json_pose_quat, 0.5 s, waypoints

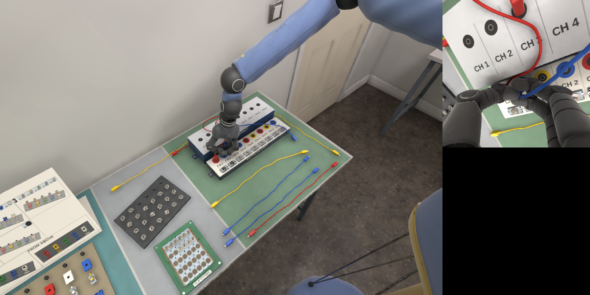R 655 -509 61, 16 7 -98, -91 -38 -18, 0, tips 0 -5 155, 15 0 157, -15 1 158. Base. Camera 494 119 921, 15 -60 -79, -98 -20 -4
{"arm": {"position": [0.655, -0.509, 0.061], "rotation": [0.074, -0.828, 0.554, -0.048], "gripper": 0.000, "thumb": [0.000, -0.005, 0.155], "index": [0.015, 0.000, 0.157], "middle": [-0.015, 0.001, 0.158]}, "base": [0.000, 0.000, 0.000]}

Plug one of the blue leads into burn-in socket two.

{"arm": {"position": [0.653, -0.510, 0.049], "rotation": [0.090, -0.826, 0.553, -0.058], "thumb": [0.000, 0.011, 0.145], "index": [0.015, -0.013, 0.149], "middle": [-0.015, -0.013, 0.149]}, "base": [0.000, 0.000, 0.001]}
